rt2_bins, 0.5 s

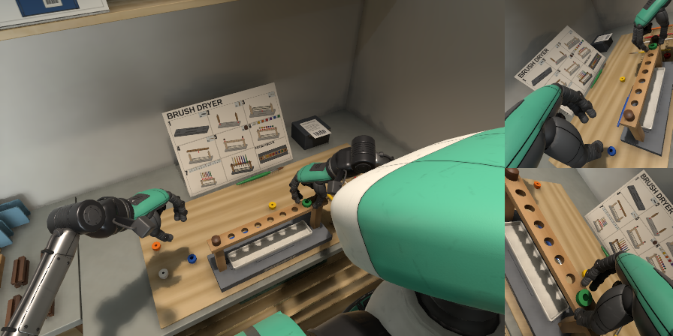R 429 -98 160, 1 1 -100, 87 50 1, 33, tips 15 23 125, 24 70 125, 6 71 125, -10 41 65, -22 40 58. L 442 244 249, 0 -24 -97, -70 70 -17, 34, tips 14 -22 124, 24 -71 125, 7 -71 125, -10 -40 65, -22 -39 60. Base. Camera -1 247 763, 68 -30 -66, -44 -89 -5

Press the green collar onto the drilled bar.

0 145 137 134 128 128 128 168 128 128 128 128 128 128 128 128 128 128 128 128 128 128 129 128 128 128 128 128 128 166 128 128 128 128 128 128 128 128 128 128 128 128 128 128 128 128 128 128
